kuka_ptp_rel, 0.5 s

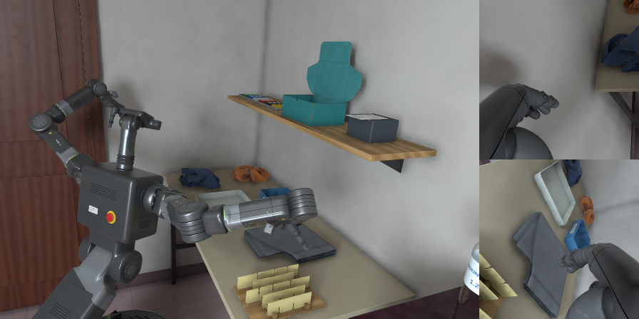R joints 80 130 -60 58 146 -106 -117, 105 -702 1026, 41 -20 -89, 56 83 7, 96, tips 15 -12 123, 23 106 124, 6 106 125, -10 40 66, -21 39 60. L joints 22 120 27 93 117 -85 16, 407 418 1164, 1 0 -100, -100 0 -1, 96, tips 15 12 123, 21 -106 124, 4 -106 125, -13 -107 122, -28 -104 102. Torso joints 152. Base. Camera -795 -1004 1566, 83 47 -31, 51 -86 5

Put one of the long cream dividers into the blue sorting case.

R: PTP_REL {A1 -2.46, A2 0.02, A3 -7.78, A4 0.57, A5 1.78, A6 -2.25, A7 0.92}
L: PTP_REL {A1 -0.05, A2 -0.21, A3 -0.17, A4 0.31, A5 -0.18, A6 0.16, A7 0.12}
SET_torso({t1 1.6})
